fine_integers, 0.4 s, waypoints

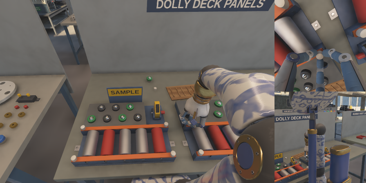R 334 -105 923, -1 0 -100, 88 48 -1, 16, tips 0 -17 146, 13 7 146, -14 8 147. Base. Camera 23 147 1418, 73 -3 -69, -5 -100 0
33377,-10493,92337,-15995,-26911,161,1617,0,-1694,14649,1301,715,14644,-1435,808,14671,0,0,0

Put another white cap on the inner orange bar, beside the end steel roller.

33213,-10633,92804,-15997,-26914,159,2888,0,-2242,14648,1935,1036,14640,-1959,1142,14666,-16,20,-1
